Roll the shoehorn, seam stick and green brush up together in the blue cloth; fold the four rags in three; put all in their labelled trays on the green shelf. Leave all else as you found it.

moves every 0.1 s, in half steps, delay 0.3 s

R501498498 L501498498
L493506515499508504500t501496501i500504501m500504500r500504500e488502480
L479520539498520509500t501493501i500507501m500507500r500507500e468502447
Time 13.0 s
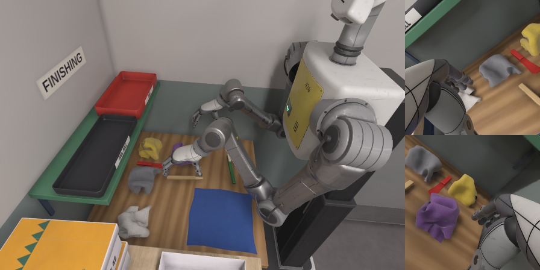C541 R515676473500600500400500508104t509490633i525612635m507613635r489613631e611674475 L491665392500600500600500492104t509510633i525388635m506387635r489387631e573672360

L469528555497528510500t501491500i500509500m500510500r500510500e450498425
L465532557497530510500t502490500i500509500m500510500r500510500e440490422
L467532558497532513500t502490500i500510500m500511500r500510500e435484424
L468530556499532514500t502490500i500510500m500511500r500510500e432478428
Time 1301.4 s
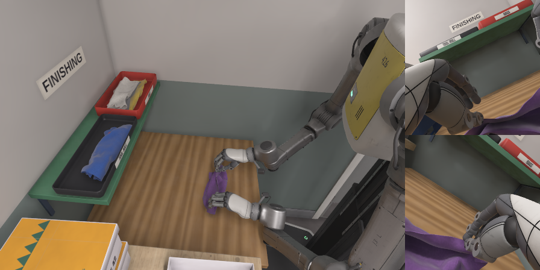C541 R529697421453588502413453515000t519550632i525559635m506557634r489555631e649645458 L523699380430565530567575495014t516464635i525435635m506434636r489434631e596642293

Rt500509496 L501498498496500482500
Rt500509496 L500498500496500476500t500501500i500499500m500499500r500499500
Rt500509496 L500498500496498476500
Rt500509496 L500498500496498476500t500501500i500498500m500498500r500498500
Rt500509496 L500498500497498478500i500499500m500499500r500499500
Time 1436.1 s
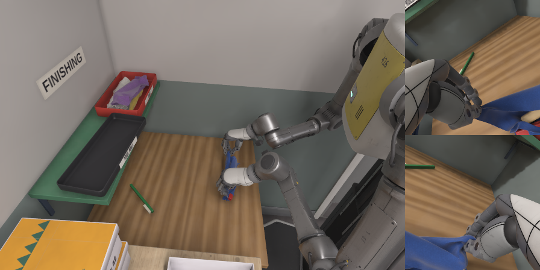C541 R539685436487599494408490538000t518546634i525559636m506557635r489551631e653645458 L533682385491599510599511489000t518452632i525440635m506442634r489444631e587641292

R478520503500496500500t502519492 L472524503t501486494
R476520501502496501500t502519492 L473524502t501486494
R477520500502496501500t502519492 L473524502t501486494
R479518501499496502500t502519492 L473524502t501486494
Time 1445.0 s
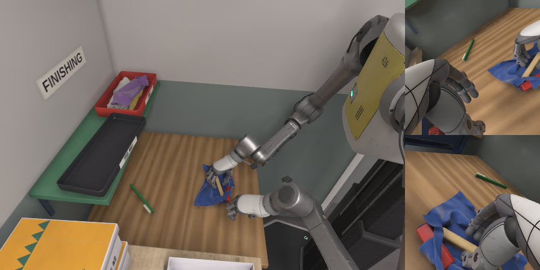C541 R529709410495599491403493475028t515529633i525573635m506574635r489574631e629642466 L546682359499599513598503478040t514477634i525421635m507421635r489421631e595625262

hold
Rt500502500i500499500m500499500r500498500
Rt501506500i500496500m500495500r500495500
Rr500495500
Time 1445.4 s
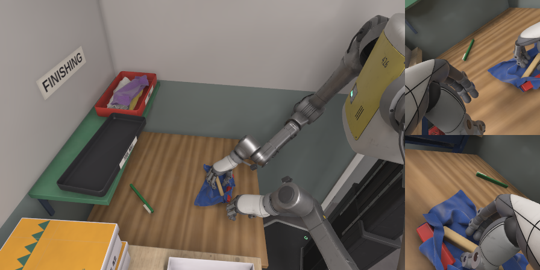C541 R530710410495599491403493475030t515527634i525573635m506574635r489574631e629642465 L546682359500599513598503478040t514477634i525421635m507421635r489421631e595625262

Rt501505500i500495500m500495500r500495500
Rt501505500i500495500m500495500r500495500
Rt501505500i500495500m500495500r500495500
Rt500500499i500499500m500495500r500495500
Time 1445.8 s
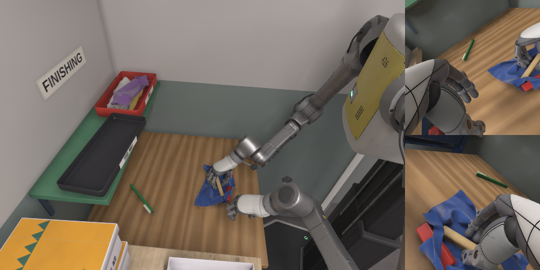C541 R530710410495599491403493475021t516533634i525570635m506569635r489569631e629642465 L546682359500599513598503478040t514477634i525421635m507421635r489421631e595625262

Rt501505498i500497499m500499499r500495500
Rt501511497i499494498m500498499r500495500
Rt502517496i499492498m500497499r500497499
Rt502517495i499491497m500496498r500496498
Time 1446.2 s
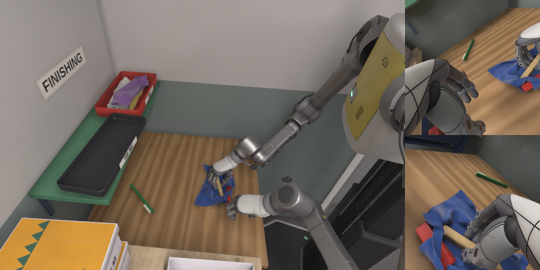C541 R530710410495599491403493475016t516534635i525566636m506565636r489564632e629642465 L546682359500599513598503478040t514477634i525421635m507421635r489421631e595625262

Rt502517495m500496498
Rt502516495r500497499
Rt502516495
Rt502517495
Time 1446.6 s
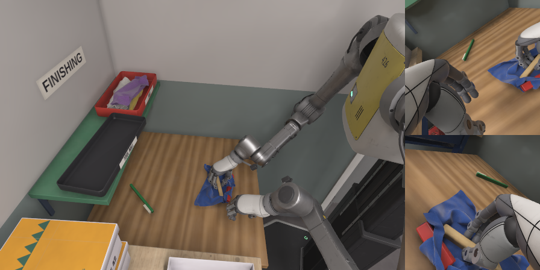C541 R530710410495599491403493475014t516535634i525565635m506564635r489562632e629642465 L546682359500599513598503478040t514477634i525421635m507421635r489421631e595625262

Rt502517495
Rt502517495
Rt502517495
Rt502517495
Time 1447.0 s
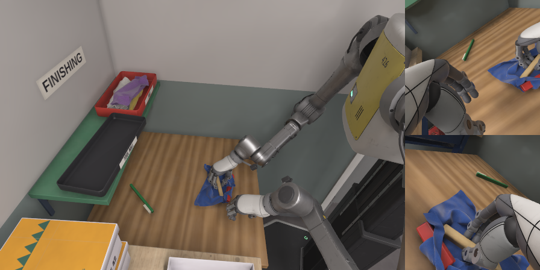C541 R530710410495599491403493475014t516535635i525565635m507564635r489562632e629642465 L546682359500599513598503478040t514477634i525421635m507421635r489421631e595625262

Rt502517495
Rt502517495
R502498501t502517495
R502492501t502517495
R502484501t502517495
R502480501t502517495
R502480501t502517495
R502484501t502517495
R503484500t502517495
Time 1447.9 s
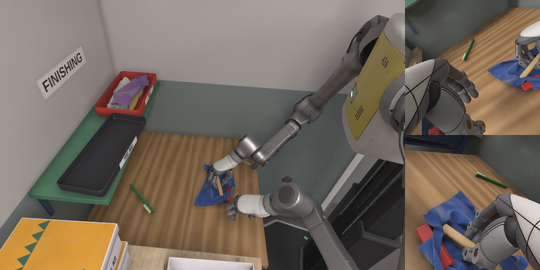C541 R530709410495599491403493475014t516535635i525565635m507564635r489562632e629642466 L546682359500599513598503478040t514477634i525421635m507421635r489421631e595625262

R504486498t502517495
R504488495t502517495
R503490490t502517495
R505490484t502517495
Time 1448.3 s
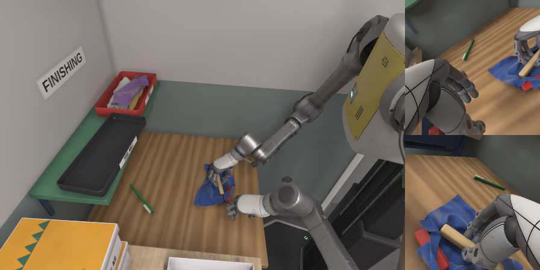C541 R530706410495599491403493475014t516535635i525565635m507564635r489562632e630641467 L546682359500599513598503478040t514477634i525421635m507421635r489421631e595625262

R508490481t502517495
R509490476t502517495
R509490472t502517495
R511492470t502517495
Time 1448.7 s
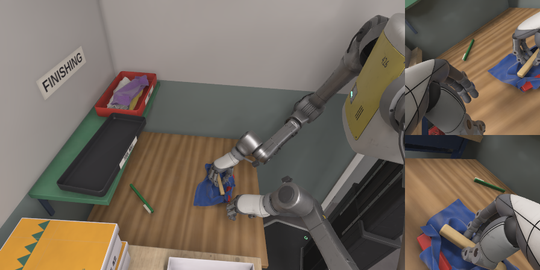C541 R530704409495599491403493475014t516535635i525565635m507564635r489562632e630642466 L546682359500599513598503478040t514477634i525421635m507421635r489421631e595625262

R510494467t502517495
R509496469t502517495
R506496479t502517495
Rt502517495
